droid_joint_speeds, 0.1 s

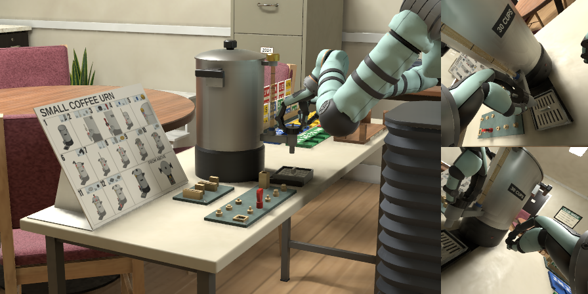R joints 23 45 -53 114 -3 -45 92, 451 -94 132, 38 38 -84, 86 18 48, 0, tips 11 37 105, 21 40 102, 2 41 103. L joints 37 13 -50 106 50 -139 131, 430 41 149, 1 1 -100, -93 -38 -1, 31, tips 13 -18 104, 20 -62 105, 5 -61 105. Torso joints 309. Base. Camera -286 1744 548, 47 -85 -24, -88 -48 0

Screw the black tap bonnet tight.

[0.00, 0.00, 0.00, 0.01, 0.00, -0.01, 0.00, 1.00, 0.000, 0.000, 0.000, 0.000, 0.000, 0.000, 0.000, 0.000, 0.000, 0.43, 1.03, -0.49, 0.40, -0.15, 2.34, -2.24, 0.81, 0.003, 0.010, 0.007, 0.000, 0.000, 0.000, 0.000, 0.000, 0.000, 0.000, 0.000, 0.000, 0.00]
